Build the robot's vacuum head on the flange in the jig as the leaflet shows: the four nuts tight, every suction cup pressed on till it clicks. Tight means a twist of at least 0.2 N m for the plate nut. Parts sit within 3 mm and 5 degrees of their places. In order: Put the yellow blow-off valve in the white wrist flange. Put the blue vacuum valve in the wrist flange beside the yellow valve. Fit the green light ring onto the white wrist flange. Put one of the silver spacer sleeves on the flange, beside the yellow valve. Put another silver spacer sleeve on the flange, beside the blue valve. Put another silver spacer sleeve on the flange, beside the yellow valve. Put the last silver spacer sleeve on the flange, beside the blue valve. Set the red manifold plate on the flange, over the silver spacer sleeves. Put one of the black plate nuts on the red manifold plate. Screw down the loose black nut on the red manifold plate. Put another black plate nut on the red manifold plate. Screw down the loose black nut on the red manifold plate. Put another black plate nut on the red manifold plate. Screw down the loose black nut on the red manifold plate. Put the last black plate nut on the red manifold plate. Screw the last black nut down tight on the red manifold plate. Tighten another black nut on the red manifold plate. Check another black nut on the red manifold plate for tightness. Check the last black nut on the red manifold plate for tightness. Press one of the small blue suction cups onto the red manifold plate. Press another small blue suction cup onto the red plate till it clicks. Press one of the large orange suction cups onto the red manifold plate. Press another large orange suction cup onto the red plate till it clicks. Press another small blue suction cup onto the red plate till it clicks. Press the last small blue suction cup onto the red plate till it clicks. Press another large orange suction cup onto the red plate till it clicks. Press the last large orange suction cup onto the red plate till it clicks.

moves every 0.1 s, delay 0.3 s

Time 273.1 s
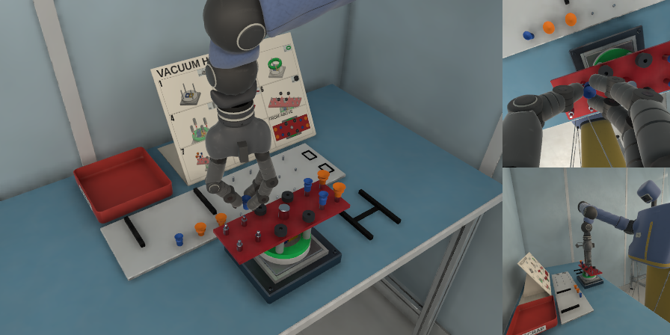C539 R495644405505600502598495521005t500486676i515513677m485513678e590519425

hold
R499498498
hold
hold
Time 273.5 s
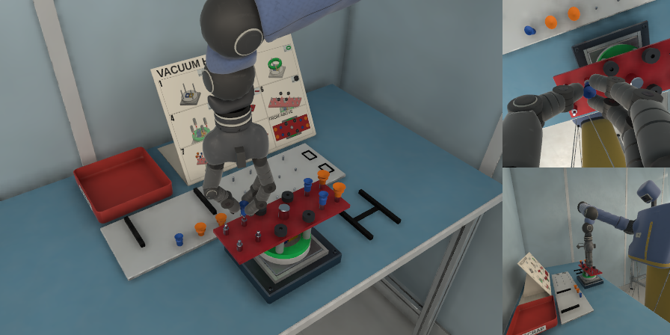C539 R495645403505600501597495522005t500486676i515513677m485513678e589520425

hold
R500501498500500503500
R501503498500500505500
R502504499500500504500
R501504499
R499504498
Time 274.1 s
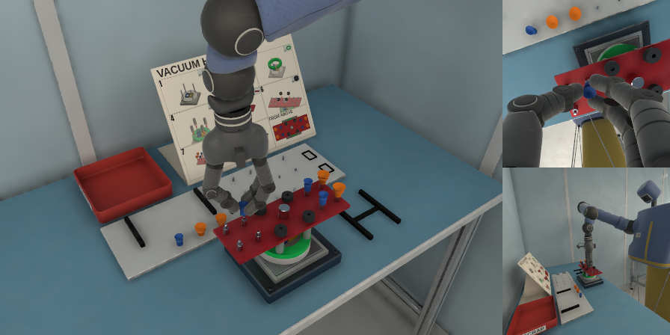C539 R494645403503600501598497522005t500486676i515513677m485513678e590520425

R498504498
R499503499
R500503499
R500504499
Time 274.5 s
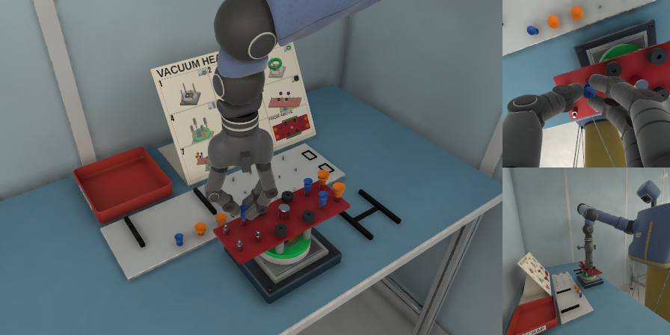C539 R495648403500600501598500522005t500486676i515513677m485513678e593523427

R500504498
R499499499
hold
R500499499
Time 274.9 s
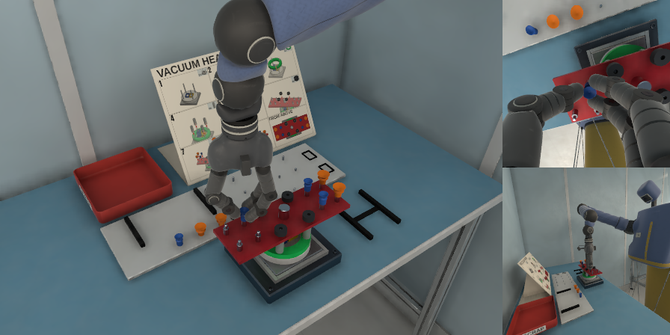C539 R495649403500600501598500522004t500486676i515513677m485513677e593524427

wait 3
Rt500506497
Rt500503499i500498499m500497499
Rt500499500i500501500m500501500
Rt500498500i500502500m500502500
Rt500497500i500503500m500503500
Ri500503500m500503500
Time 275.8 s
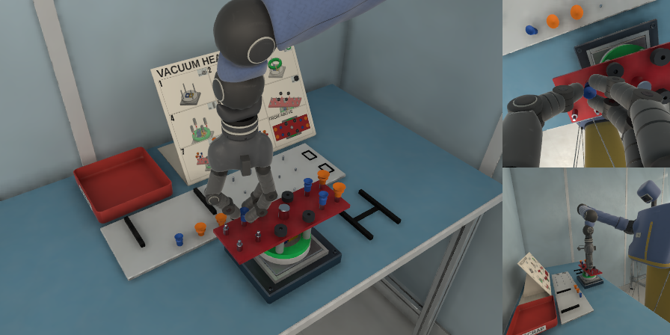C539 R495649403500600501598500522007t500485676i515513677m485514678e593524427

R499498498
R499498498
hold
hold
R500489499
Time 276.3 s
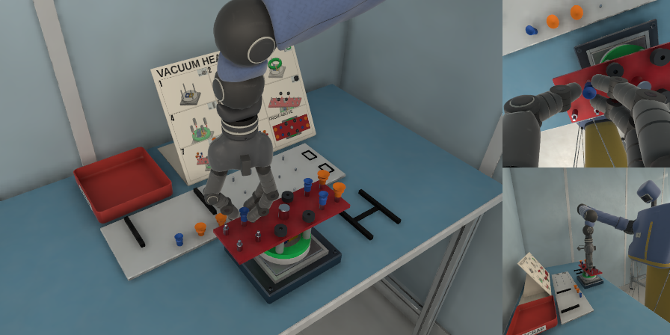C539 R495649403500600501598500522012t500482676i515516677m485517678e593524427

R498480499
R489478502501497500500t500499500i500501500m500501500
R479484505501494499500i500502500
R468498509500491498500t500498500
R459513512500488498500m500501500
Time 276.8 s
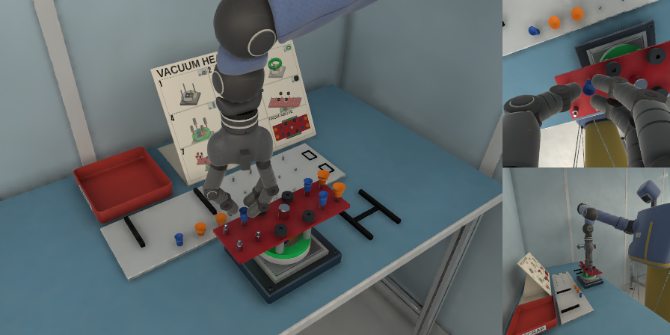C539 R494645403499600501598500522012t500482676i515517677m485517678e594522427

R457526513501488498500t500499501e453514494
R459531513501488499500e452517493
R462536511501489499500
R465539510501490500500
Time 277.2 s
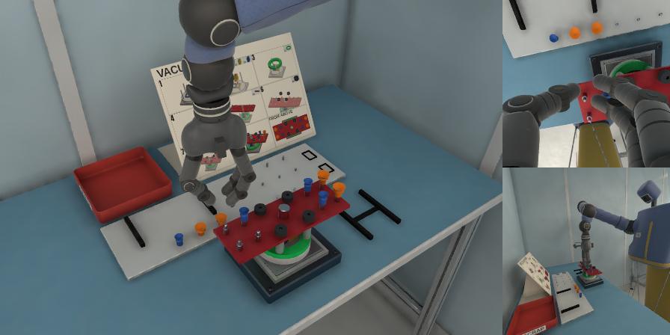C539 R482644407502600501594498534015t500480676i515518678m485518678e581521424

R472541508501492500500
R479539506501493500500
R488532503
R495522501
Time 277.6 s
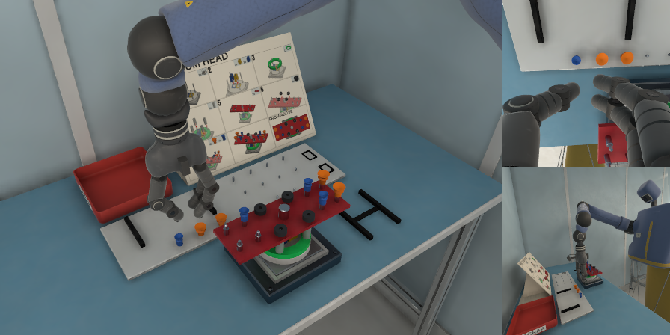C539 R465660413504600501587496549016t500480677i515518678m485518678e561530421

R499510500502499501500
R500503498501499501500
hold
hold
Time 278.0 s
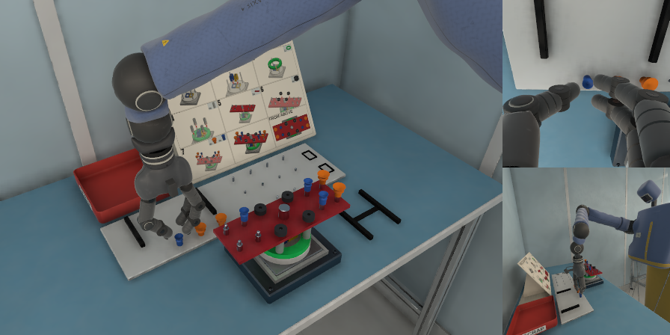C539 R459674415505600502584495554016t500480677i515518678m485518678e553539420

R499504499
R499508498
R499510498
R499509499t500505500i500497501m500497501
